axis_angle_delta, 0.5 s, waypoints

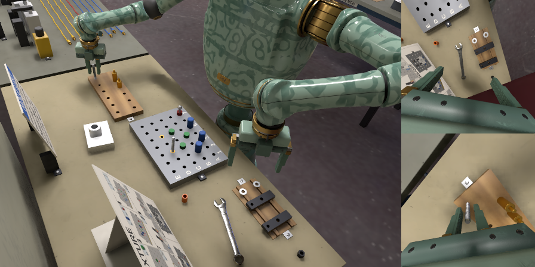R 375 -516 921, 0 -1 -100, -76 65 0, 26. L 386 333 1106, -1 1 -100, -65 76 1, 110. Base. Camera 871 563 1681, -54 -47 -69, -72 68 10

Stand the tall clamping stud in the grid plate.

right position: 0.1 0.0 -0.7; rotation: -0.62 -0.78 -0.01 0.2; gripper: 0.0
base: 0.0 0.0 0.0
